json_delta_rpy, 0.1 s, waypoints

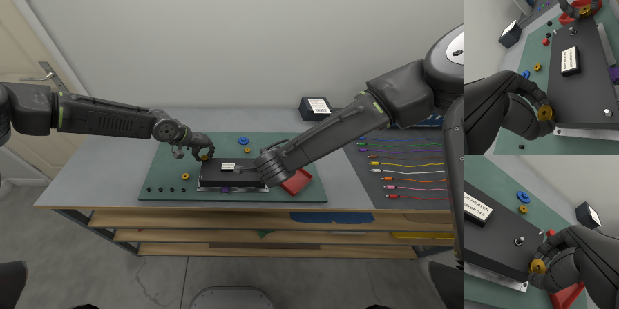R 454 -100 90, 0 -1 -100, 97 -25 0, 18, tips 12 24 104, 20 55 105, 5 55 106, -8 34 50, -18 33 45. L 533 97 88, 0 1 -100, -53 85 1, 19, tips 12 -22 104, 20 -53 105, 6 -54 105, -8 -34 51, -17 -33 46. Base. Head 0 49. Camera 133 0 562, 66 0 -75, 0 -100 0

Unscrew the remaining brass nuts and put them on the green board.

{"right": {"position": {"x": 0.6, "y": 0.2, "z": -0.6}, "rotation": {"roll": 0.5, "pitch": -0.5, "yaw": 13.5}, "grip": 0.06, "thumb": {"thumb_x": 1.3, "thumb_y": 12.2, "thumb_z": -3.6}, "index": {"index_x": -1.0, "index_y": -6.9, "index_z": -2.3}, "middle": {"middle_x": 0.1, "middle_y": -9.0, "middle_z": -3.4}, "ring": {"ring_x": 0.0, "ring_y": 0.1, "ring_z": -1.1}, "little": {"little_x": 0.0, "little_y": 1.0, "little_z": -1.7}}, "left": {"position": {"x": -0.9, "y": 0.3, "z": 1.3}, "rotation": {"roll": 0.1, "pitch": 0.3, "yaw": 13.0}, "grip": 0.05, "thumb": {"thumb_x": 1.9, "thumb_y": -14.1, "thumb_z": -3.8}, "index": {"index_x": -1.0, "index_y": 7.2, "index_z": -2.0}, "middle": {"middle_x": -0.4, "middle_y": 7.7, "middle_z": -2.8}, "ring": {"ring_x": 0.0, "ring_y": 0.0, "ring_z": -1.6}, "little": {"little_x": 0.2, "little_y": 0.0, "little_z": -0.9}}, "base": {"forward": -0.1, "left": 0.0, "turn_left": 0.0}, "head": {"pan": -0.9, "tilt": 0.0}}
